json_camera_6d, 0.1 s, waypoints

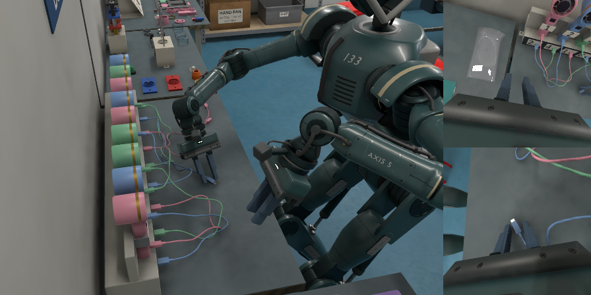R -35 85 1233, 31 94 14, -89 34 -30, 25. L 66 123 821, -50 77 40, -21 -56 80, 23. Base. Camera 791, -1 -82 -57
{"right": {"position": [-0.035, 0.085, 1.233], "rotation": [0.330, 0.031, -0.944, -0.892, 0.337, -0.300], "gripper": 0.025}, "left": {"position": [0.066, 0.123, 0.821], "rotation": [-0.841, -0.314, -0.440, -0.212, -0.557, 0.803], "gripper": 0.023}, "base": [0.000, 0.000, 0.000]}

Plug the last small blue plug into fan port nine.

{"right": {"position": [-0.035, 0.086, 1.234], "rotation": [0.327, 0.036, -0.944, -0.892, 0.340, -0.296], "gripper": 0.022}, "left": {"position": [0.067, 0.123, 0.821], "rotation": [-0.842, -0.307, -0.443, -0.218, -0.558, 0.801], "gripper": 0.023}, "base": [0.000, 0.000, 0.000]}
